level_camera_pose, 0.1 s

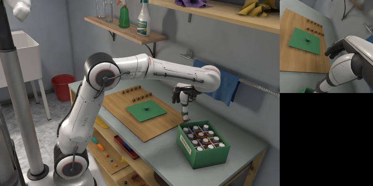R 224 622 951, -2 99 11, -19 -11 97, 120, tips 22 -5 176, 33 135 178, 9 136 178, -14 57 94, -31 55 85. Base. Camera 787, 2 50 87, 100 -4 0
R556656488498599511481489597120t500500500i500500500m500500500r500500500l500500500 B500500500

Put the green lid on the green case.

R548657498497600509476491597106t500505501i500490499m500488500
